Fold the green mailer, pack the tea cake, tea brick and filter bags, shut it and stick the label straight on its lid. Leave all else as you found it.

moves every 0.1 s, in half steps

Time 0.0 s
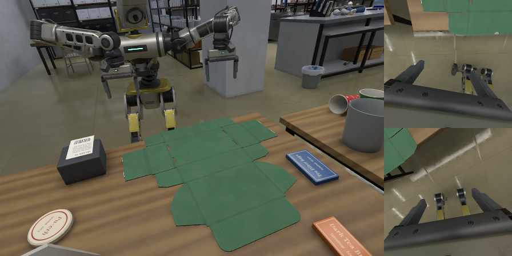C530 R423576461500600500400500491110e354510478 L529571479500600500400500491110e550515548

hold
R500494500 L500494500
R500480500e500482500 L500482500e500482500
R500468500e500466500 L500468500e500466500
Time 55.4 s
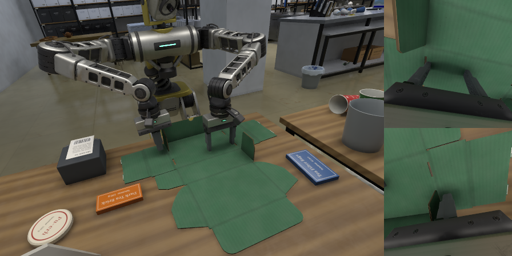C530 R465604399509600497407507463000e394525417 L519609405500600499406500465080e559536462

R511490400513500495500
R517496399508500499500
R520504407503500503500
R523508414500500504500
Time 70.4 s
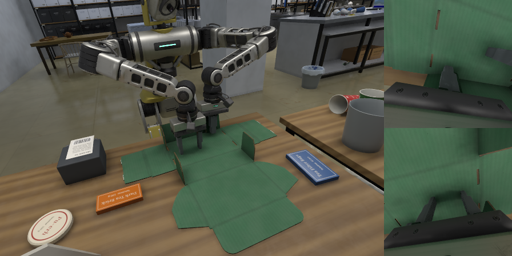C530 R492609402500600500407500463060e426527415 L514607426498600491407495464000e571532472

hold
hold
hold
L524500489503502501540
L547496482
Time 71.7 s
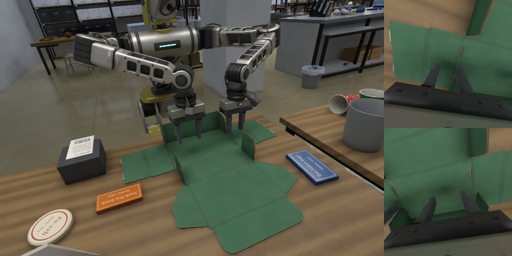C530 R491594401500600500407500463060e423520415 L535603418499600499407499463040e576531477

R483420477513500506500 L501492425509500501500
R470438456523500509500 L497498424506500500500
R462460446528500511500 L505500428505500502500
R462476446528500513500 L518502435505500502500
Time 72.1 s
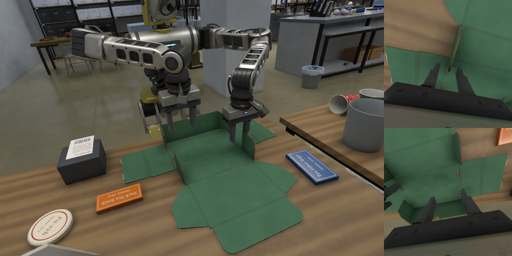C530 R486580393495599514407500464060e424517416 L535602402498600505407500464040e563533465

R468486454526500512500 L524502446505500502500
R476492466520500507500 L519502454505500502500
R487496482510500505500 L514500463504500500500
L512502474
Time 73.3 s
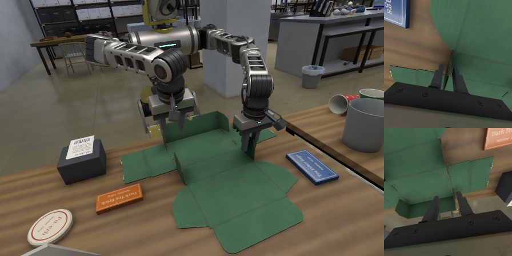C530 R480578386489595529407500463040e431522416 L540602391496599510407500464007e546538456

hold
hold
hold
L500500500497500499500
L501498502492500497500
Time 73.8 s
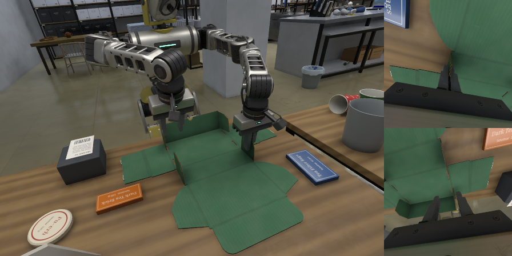C530 R480578386489595529407500464040e431522416 L540602390496599510407500464002e547537457

L500496506485500493500
L500492511477500491500
Re500500500 L499492515472500489500e569466540
L496490519469500486500e561464541
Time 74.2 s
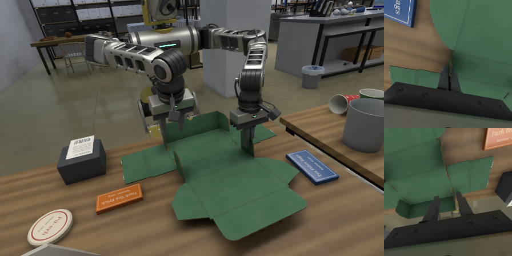C530 R480578386489595529407500464040e431522416 L540600392501600497407500463002e560532463

Re501494502 L495490521467500487500
L495490521465502488500
L495492521465502486500
L495496521465502486500
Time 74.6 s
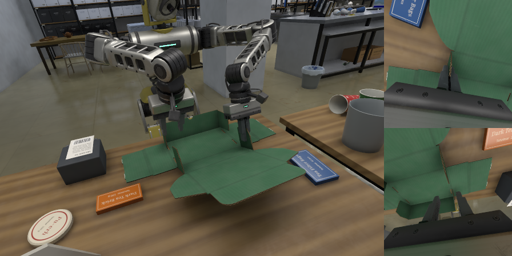C530 R480578386489595529407500464040e432521416 L539598397512594470407500463002e570526472

R500508500 L495494521465502486500
R500540500 L495494521465500486500
R500576500 L494496519465500486500
R500584500 L493498515466500485500
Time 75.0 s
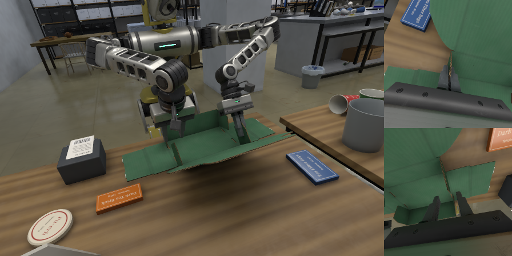C530 R480586386489595529407500464040e432525416 L538597402521582446407499463002e575525477

R500574500 L494498513472502487500
R500556500 L497498508482502492500
R499540498
R499520498
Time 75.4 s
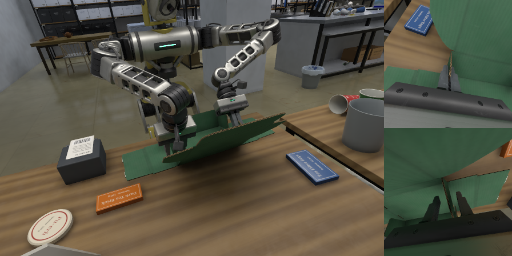C530 R480599386489595529407500463040e433532416 L537596404525573436407499464002e576527478

R500508500
hold
R500500500
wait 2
R500498500
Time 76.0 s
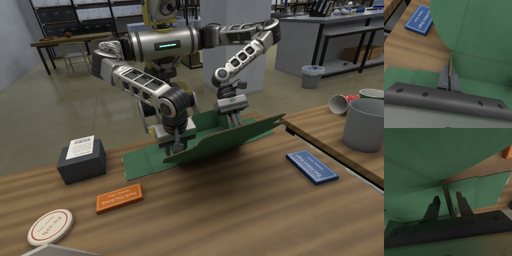C530 R480600386489595529407500464040e433532416 L537596404525573436407500464002e576527478

L500498500
hold
L500500500
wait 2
R500500500500500500460
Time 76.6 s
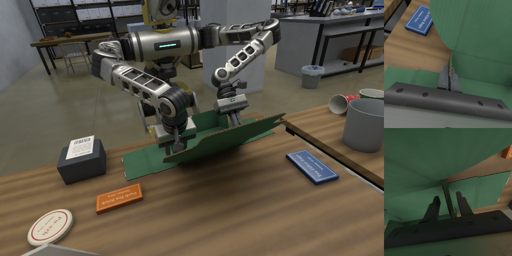C530 R480599386489595529407500464040e433532416 L537596404525573436407500464002e576527478

hold
hold
hold
hold
hold
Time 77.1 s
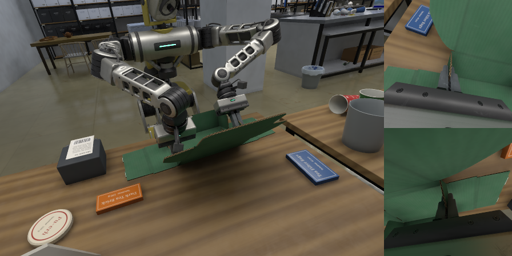C530 R480600386488595529407499463002e433532416 L537596404525573436407500463002e576527478

L499500498497500499528
hold
L500500500
hold
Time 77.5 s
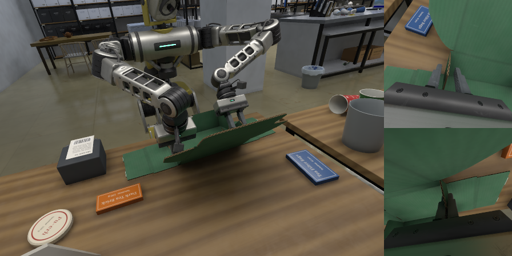C530 R480599386488595529407500463002e433532416 L537596404525572436407500463030e576527478

L498492507
L494478519
L489462532
L485452546501500502500
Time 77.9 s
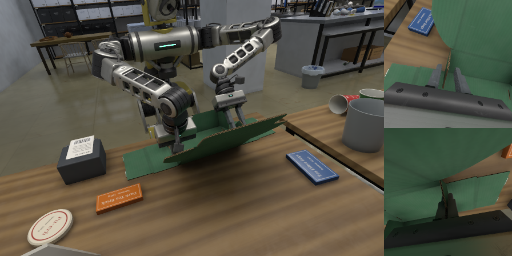C530 R480599386488595529407500463002e433532416 L536592408525572435407500463030e578525480

R500500500492500497500 L502450555507502508500
R499502503485500493500 L530458561518506519500
R498504505475500490500 L554474563524508529500
R497504508470500488500 L569490557528508534500
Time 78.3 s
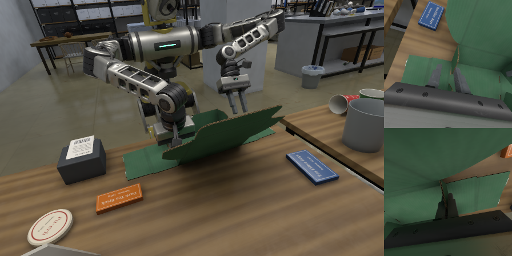C530 R480600387492598520407500463002e426529414 L541583421514581443406492466030e587520496

R497504508470500488500 L577498552529508536500
R497506508470500488500e447470501 L579498551529510538500
R497508508467500487500 L579498551529510538500
R495508510467500487500 L579496551529510538500
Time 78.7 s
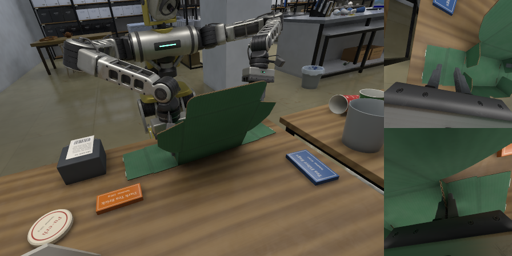C530 R479601388501600496407500464002e414523414 L558582432486591462409473468030e593523519

R497508508467500487500 L575504551529510538500
R497508508468500489500 L572516548529510536500
R497510508470500488500 L555538537523508526500
R498510505470500488500e486490503 L529560521512504515500
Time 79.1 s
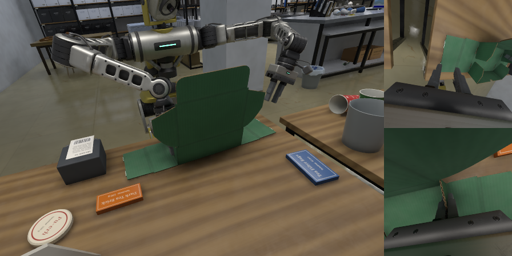C530 R478603390510596473407500464002e408520415 L573586441461590482416457467030e594527523

R500508504477500491500e494492502 L510568509
R501506502490498495500 L503560501
R500506500 L500540500
L500518500
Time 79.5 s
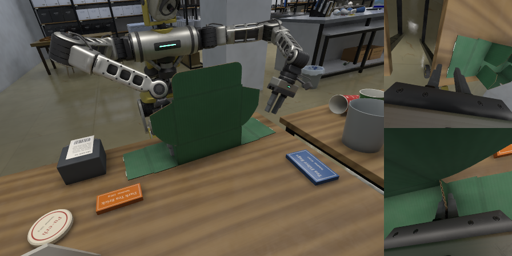C530 R478604391514592464407500463002e407519415 L574598443459590484417456467030e594531521

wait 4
R500502500
hold
hold
R499498498501500497500 L493516498500500504470
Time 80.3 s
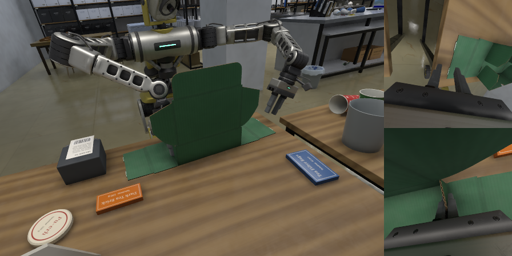C530 R478604391514592464407500463002e407519415 L574599443459590484416456467030e594531521

R497496499502500495500 L487530499498500507500e499506492
R499494498503502490500 L487534499e499502492
R499496498502500489500 L491528499
R499500498503500490500 L492522497
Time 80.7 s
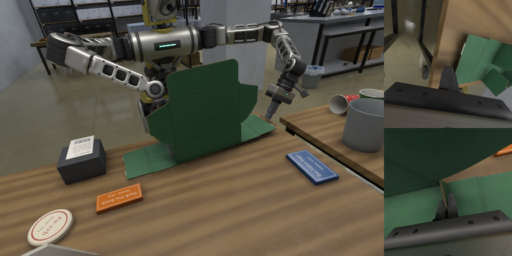C530 R478603391519592466407505463002e404520416 L572605442457588483418453467000e594532519

R499502498502500493500 L490516497
R500500500 L485508493
L477502491
L472498489
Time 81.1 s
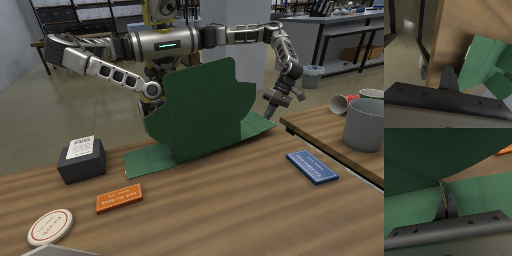C530 R478604391521592467407508463002e402520416 L568607441457588483418453467000e594532517

L472494489
R502500499498500501500 L474490488
R503500501497500503500 L474486488
R508500503498498505500 L472484487
